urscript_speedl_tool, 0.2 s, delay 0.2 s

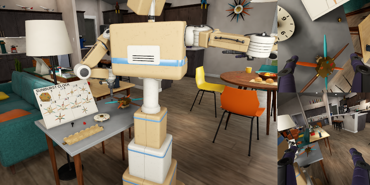R 577 143 1170, -55 14 82, 82 27 50, 126, tips 0 -74 146, 0 74 147. L -244 467 1443, -14 86 48, -24 -50 83, 126, tips 0 75 146, 0 -73 147. Base. Camera 637, -1 31 95, 100 2 0

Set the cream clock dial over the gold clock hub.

speedl(in_tool([0.000, 0.000, 0.000, 0.00, 0.00, 0.00]), a=5) # right
rq_move(0) # right
set_thumb([0.000, 0.000, 0.000]) # right
set_index([0.000, 0.000, 0.000]) # right
speedl(in_tool([0.032, -0.043, 0.002, 0.00, 0.00, 0.00]), a=5) # left
rq_move(37) # left
set_thumb([0.000, -0.038, -0.002]) # left
set_index([0.000, 0.037, 0.001]) # left
set_base([0.000, 0.000, 0.00])
